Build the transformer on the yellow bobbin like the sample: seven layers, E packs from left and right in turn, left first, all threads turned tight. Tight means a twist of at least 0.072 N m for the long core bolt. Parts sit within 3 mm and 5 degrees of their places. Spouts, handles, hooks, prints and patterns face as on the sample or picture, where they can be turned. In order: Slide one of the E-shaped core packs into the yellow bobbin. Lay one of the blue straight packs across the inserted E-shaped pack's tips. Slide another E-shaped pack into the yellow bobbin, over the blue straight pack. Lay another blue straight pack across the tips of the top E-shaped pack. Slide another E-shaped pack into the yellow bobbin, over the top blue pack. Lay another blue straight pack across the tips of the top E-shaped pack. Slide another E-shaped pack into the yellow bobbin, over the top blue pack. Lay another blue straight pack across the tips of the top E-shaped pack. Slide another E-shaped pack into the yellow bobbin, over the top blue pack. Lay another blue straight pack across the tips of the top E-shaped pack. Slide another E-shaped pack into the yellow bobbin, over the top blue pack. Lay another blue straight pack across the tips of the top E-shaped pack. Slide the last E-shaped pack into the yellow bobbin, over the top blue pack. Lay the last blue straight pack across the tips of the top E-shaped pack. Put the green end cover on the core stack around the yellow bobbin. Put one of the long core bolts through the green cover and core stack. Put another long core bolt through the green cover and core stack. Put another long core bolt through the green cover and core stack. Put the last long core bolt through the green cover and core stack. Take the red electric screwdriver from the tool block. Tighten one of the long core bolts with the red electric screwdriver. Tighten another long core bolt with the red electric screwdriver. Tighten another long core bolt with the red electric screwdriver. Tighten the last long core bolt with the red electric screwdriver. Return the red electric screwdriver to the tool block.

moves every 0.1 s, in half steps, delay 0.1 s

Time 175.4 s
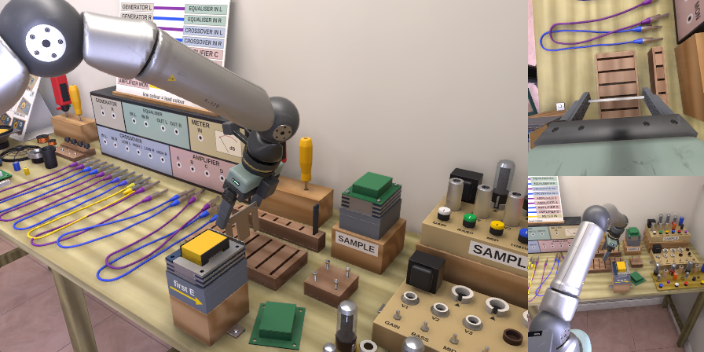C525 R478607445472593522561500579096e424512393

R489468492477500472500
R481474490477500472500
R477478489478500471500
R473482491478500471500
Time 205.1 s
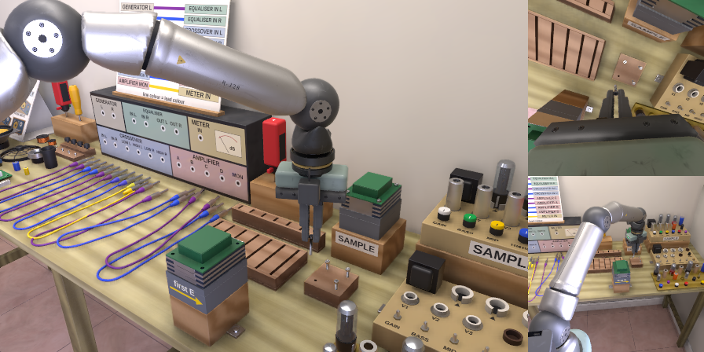C525 R510598412500600500598500481008e426514393

R464408482500484500500
R450424471500484500500
R434448456499484501500e436430477
R421472446499482501500
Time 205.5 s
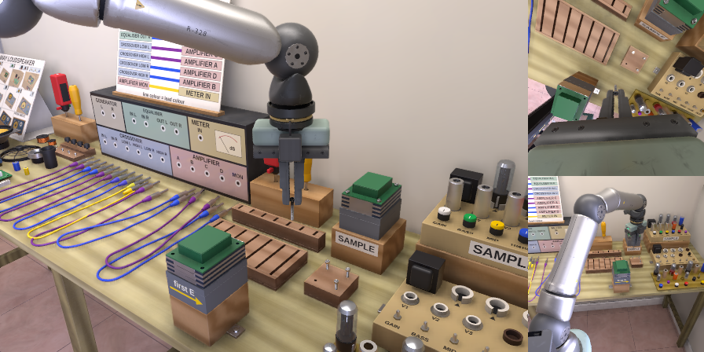C525 R499581405501600500600499493008e414498388

R416492443500482500500
R416502440501484501500
R416502440500486503500
R420506445499486501500
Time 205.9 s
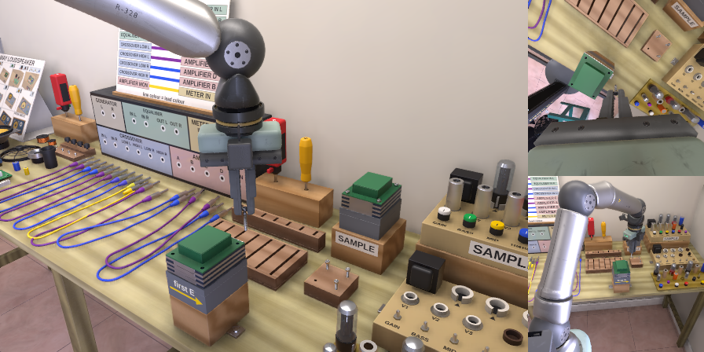C525 R480581392500600501600500506008e398485379

R429512453500486500500
R450522465500490500500
R477534483
R496532496499500501500
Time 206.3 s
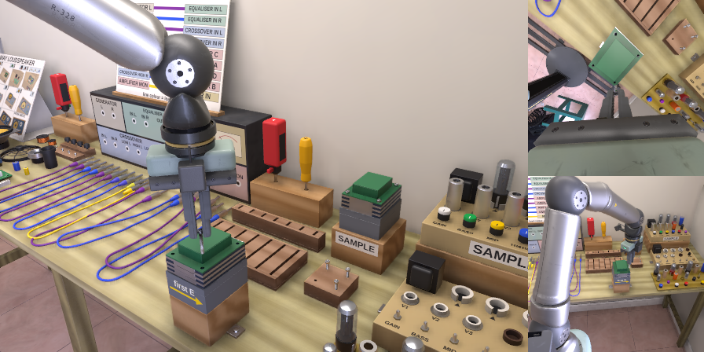C525 R469585385501600501599499513008e391481375

R500516500
hold
R501500501
hold
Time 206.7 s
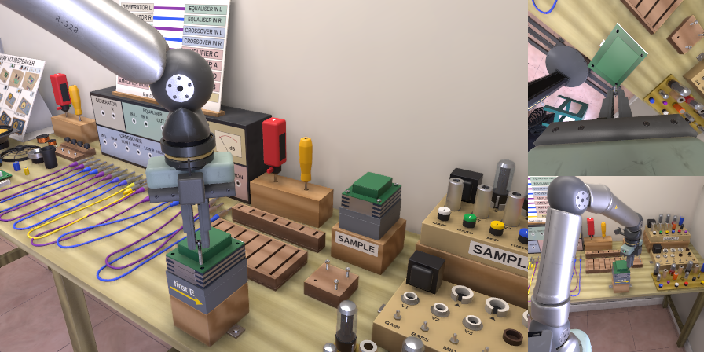C525 R469587385500600500599500513008e392482375

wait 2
R500502500
R501504499503500500500
R501506499
R500506500
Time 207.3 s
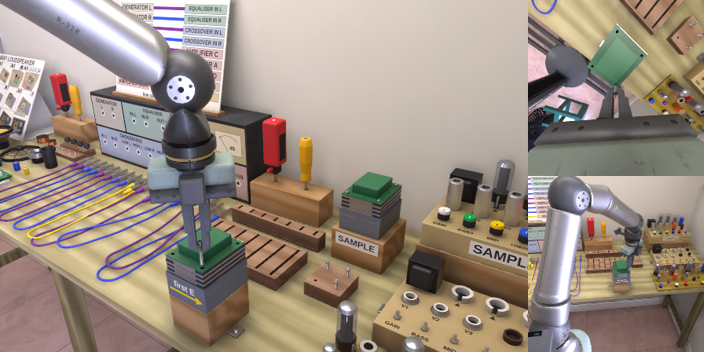C525 R469588385500600501599500513008e393482375

R499508501
R500510500
R500510500
R500510500
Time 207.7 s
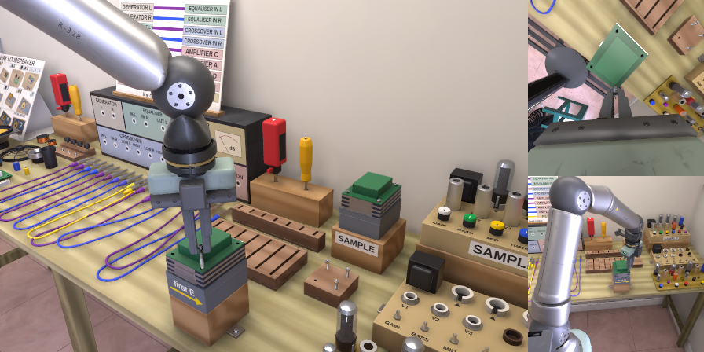C525 R469590385500600501599500513008e394482375

R500510500
R500512500
R500510500
R500510500
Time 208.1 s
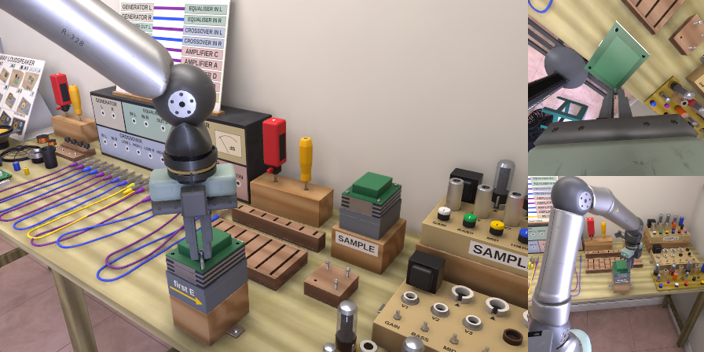C525 R469593385500600501599500513008e395483376

R500510500
R500512500
R500512500
R500510500
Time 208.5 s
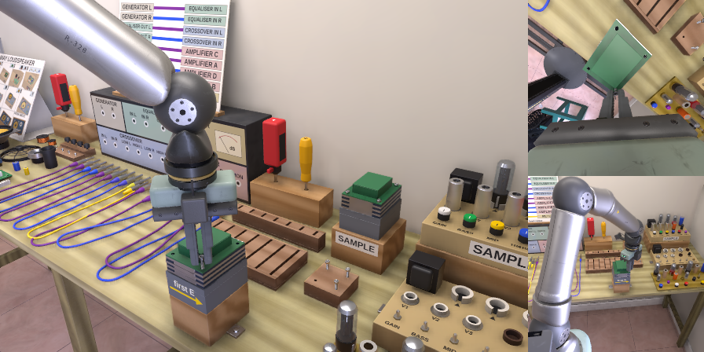C525 R469595385500600501599500513008e396483376

R500510500
R500510500
R500508500
hold
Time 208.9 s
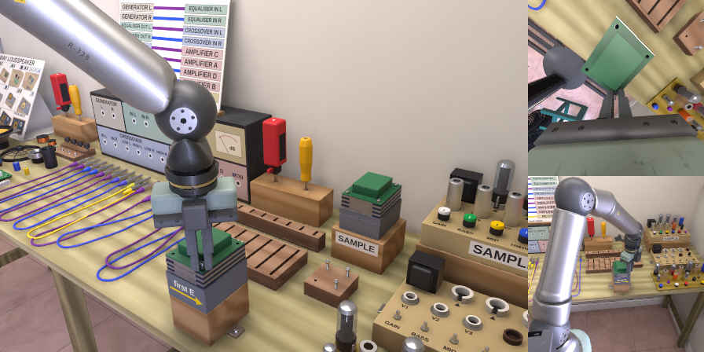C525 R469597385500600501599500513008e397484376

hold
R503500500501500499510
R503500500501500499506
hold
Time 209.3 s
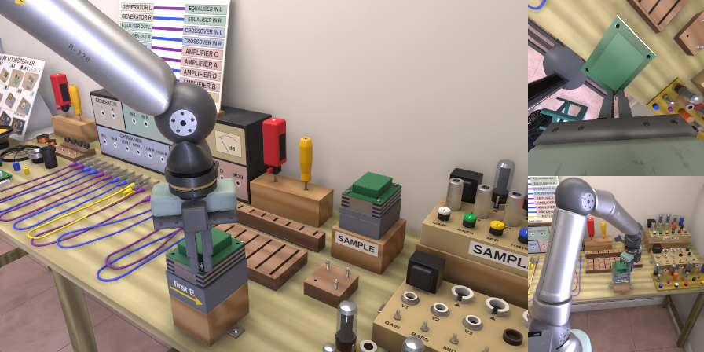C525 R469597385500600502599500513018e397484376

hold
R499496501
R501472501500504500500
R507450507500510500500
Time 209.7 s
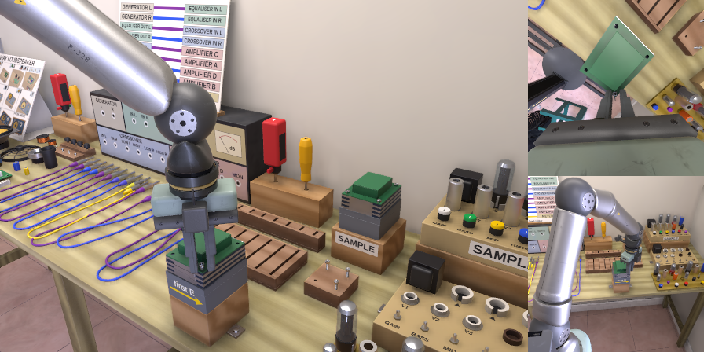C525 R469596385500600502599500513014e396483376

R536460529501516501500
R566484553501520501500
R580500567500520500500
R583506569501520499511
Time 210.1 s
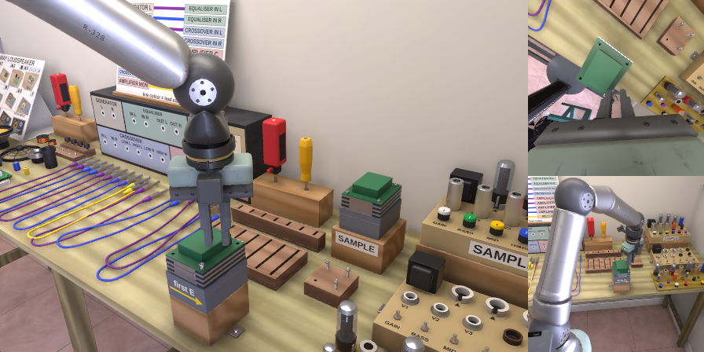C525 R480589393500600503600500500014e403488381

R583510569503520500500
R583512569503520500500e562564546
R583516567501520499500
R582524565501520499500
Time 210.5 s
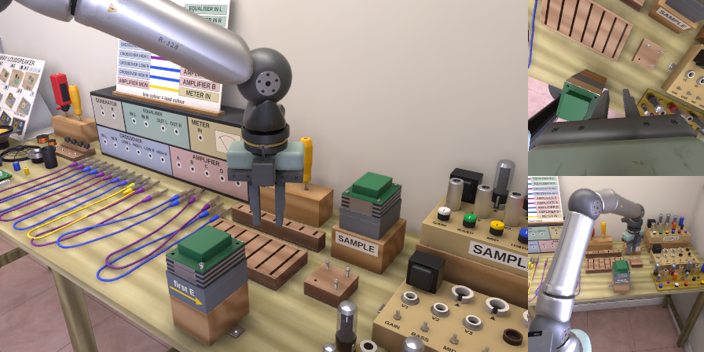C525 R498591408500600504599500484025e417503391

R577544555501520499500
R567566546501520499500
R557584533501518499500
R547588523501516499500
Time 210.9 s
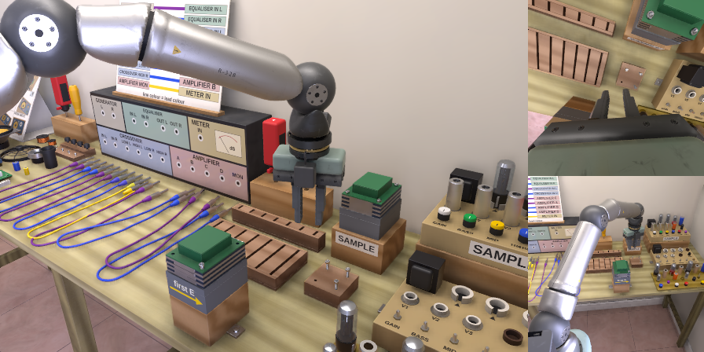C525 R514603421501600504595500469025e430524397

R533578515501512499500
R520564508501506499500
R510548504501502499500
R504538501
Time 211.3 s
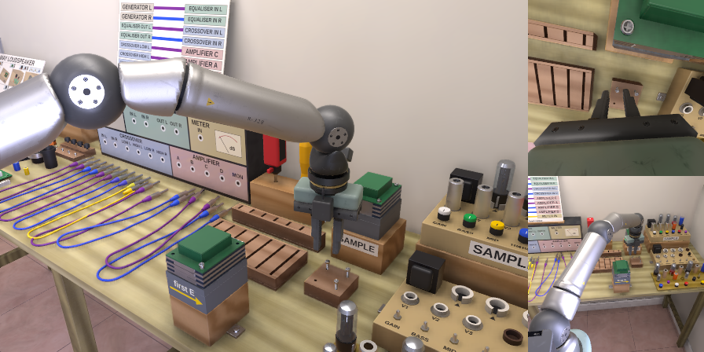C525 R521619423501600504593500462025e436537398

R500522500
R500508500
hold
hold
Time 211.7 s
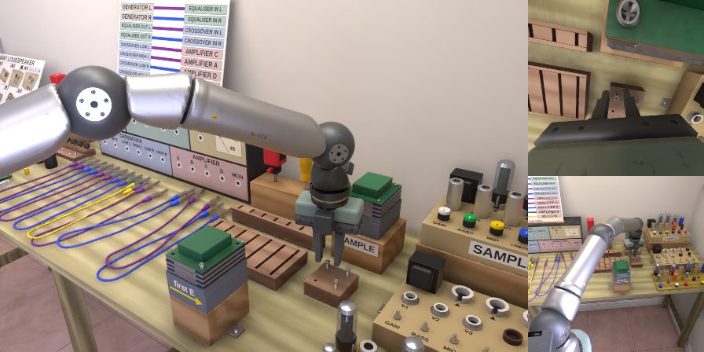C525 R521623424502600505593500462025e436538398

hold
R500500500500500500475
hold
hold
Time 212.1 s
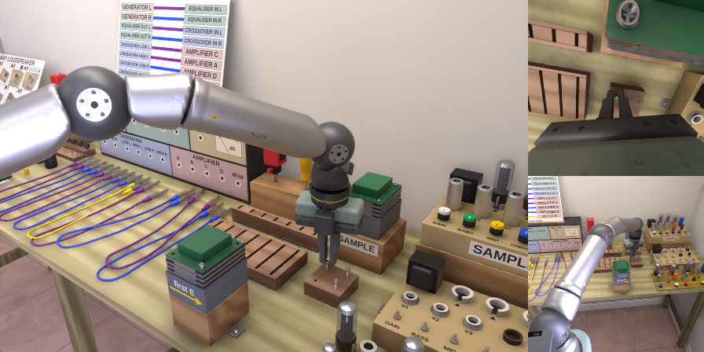C525 R521623424502600505593500462008e436538398

hold
R499486499
R499460499
R496432499
R489412495500498500500
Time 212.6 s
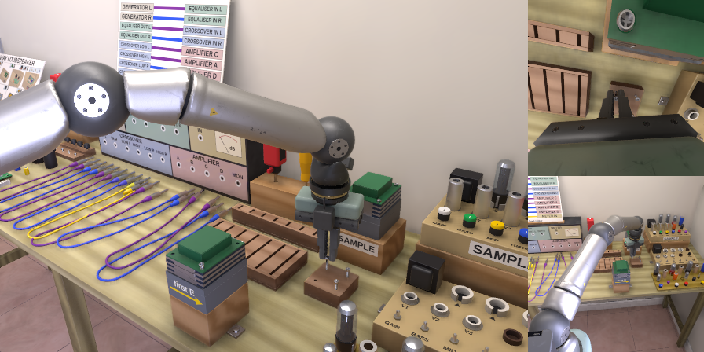C525 R521619424502600505593500462008e436536398

R481402490500496500500
R479400488500494500500
R471404486500494500500
R460408486500494500500
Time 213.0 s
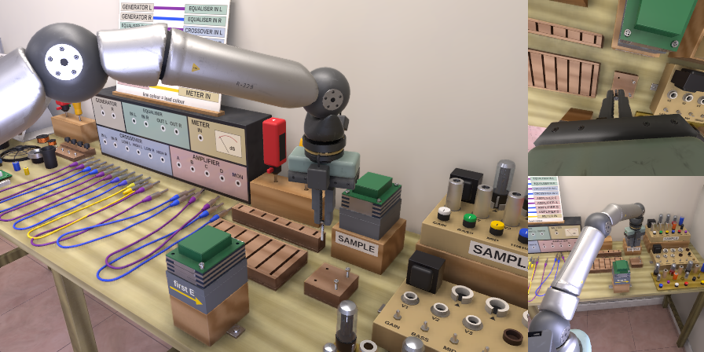C525 R517596421502600505594499465008e428519395

R442422485499492501500e443422495
R423446484499492501500
R408470483500492500500
R401488482500492500500
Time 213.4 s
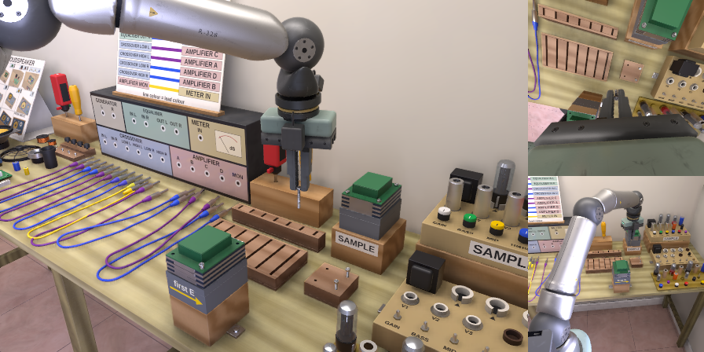C525 R502581418502600505596499471008e413500392

R398500485500494503500
R398504485500494503500
R404506485499494501500
R415512484499494501500
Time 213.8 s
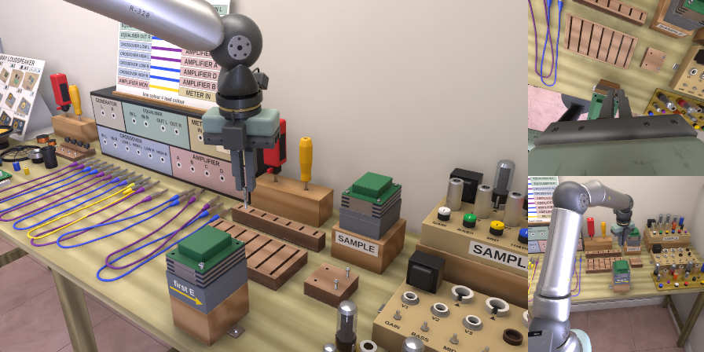C525 R479581414502600506597500476008e396486387

R440524490
R473534496500498500500
R494530500
R500516500
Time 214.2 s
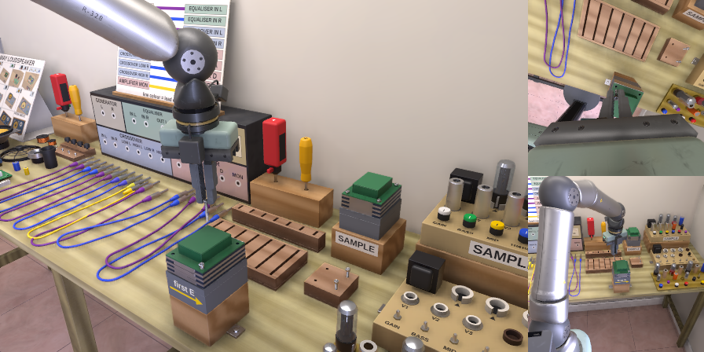C525 R469585413502600505598500478008e392484386

R500504500
hold
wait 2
R500502500
R500504500499500501500
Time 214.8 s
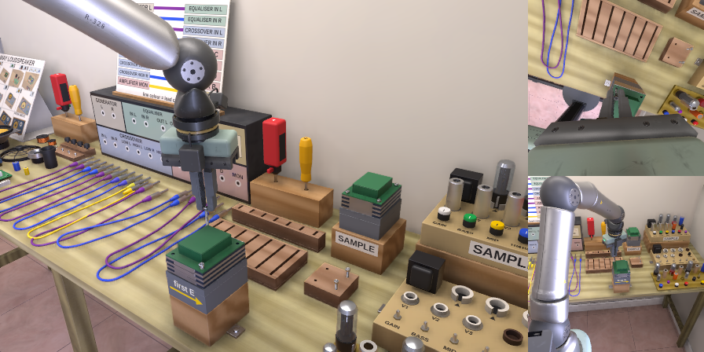C525 R469587413502600505598500478008e393484386

R501506501
R501506501
R500508500
R500510500
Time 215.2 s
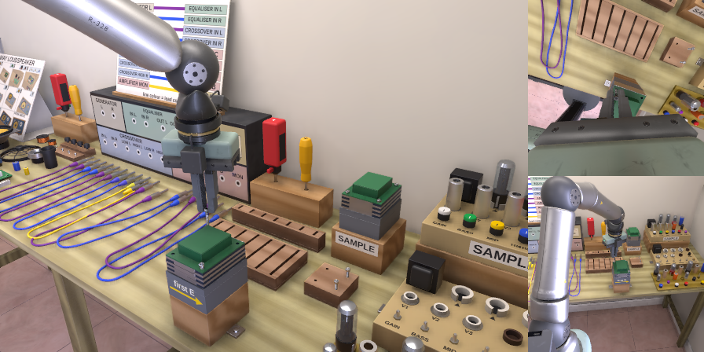C525 R469589413501600505598500478008e394485387

R500510500
R499510499
R499510499
R500512500
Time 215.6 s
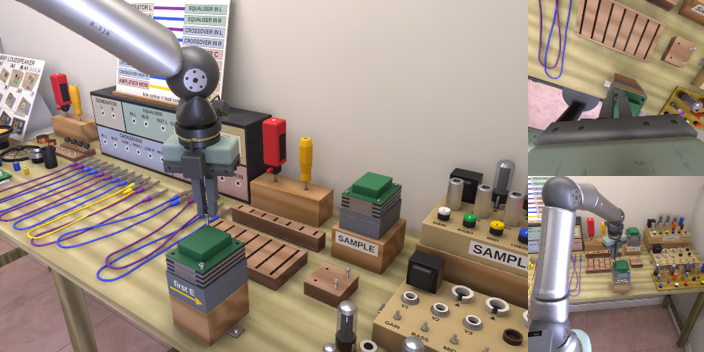C525 R469591413501600505598500478008e394485387

R501512501
R501510501
R500510500
R499510499
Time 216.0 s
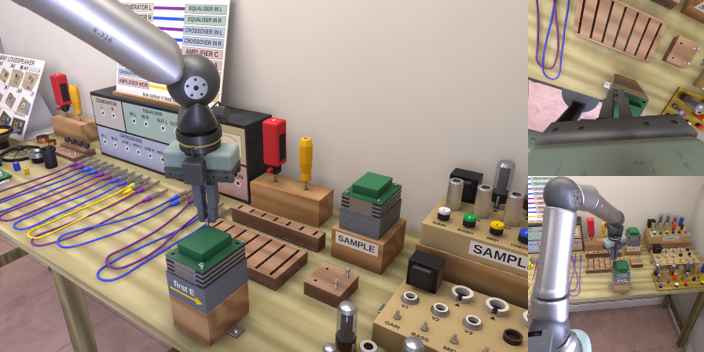C525 R469594413501600505598500478008e395486388

R500510500
R500510500
R500512500
R500512500
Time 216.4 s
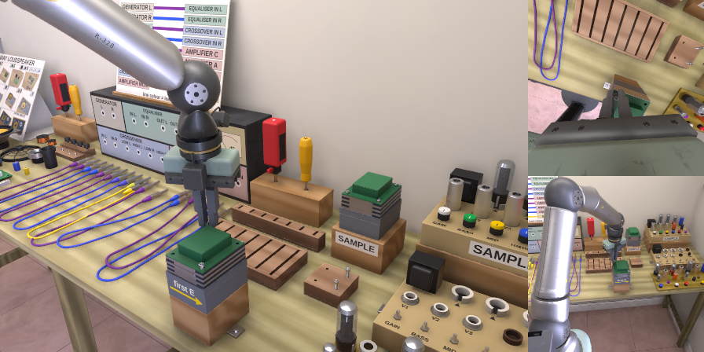C525 R469596413501600505598500478008e396486388

R500508500
hold
hold
R500500500500500500510
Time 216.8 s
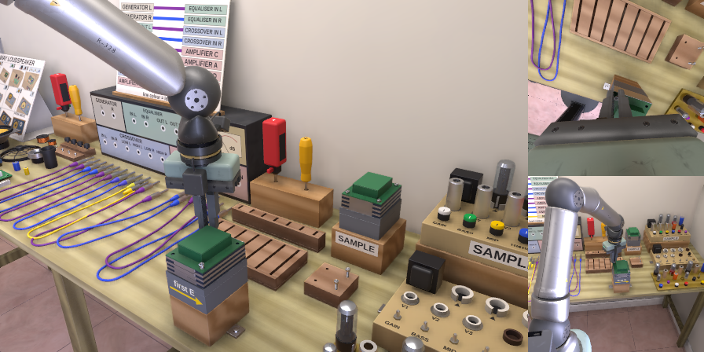C525 R469597413501600505598500478008e397487389

R500500500500500500506
hold
hold
R500486500500502500500
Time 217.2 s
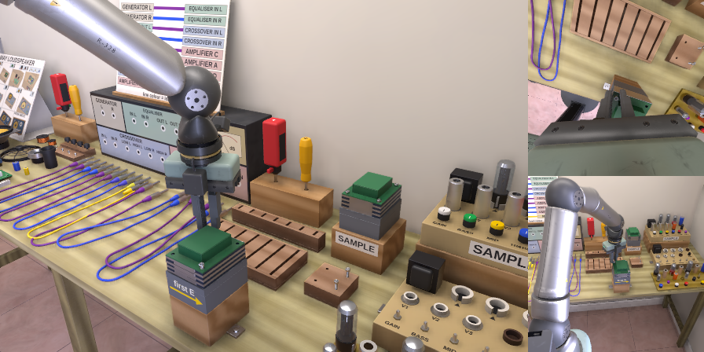C525 R469597413501600505598500478014e397487389

R501464499500504500500
R521456495499510499500
R556468491497516500500
R582488487497518503500
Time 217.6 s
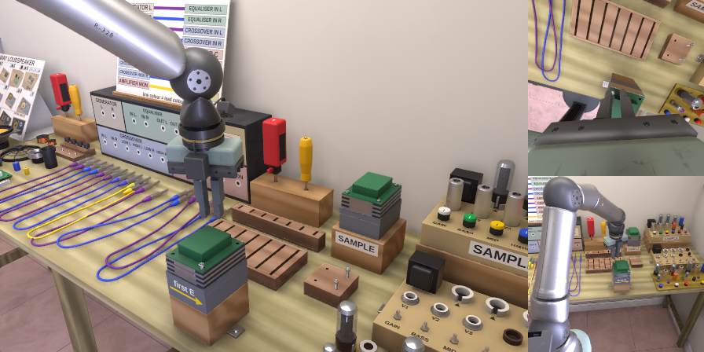C525 R472590412502600504596499473014e395486388

R593502484499518501500
R597510483500518500511
R597512483499520501500
R594518483497520500500
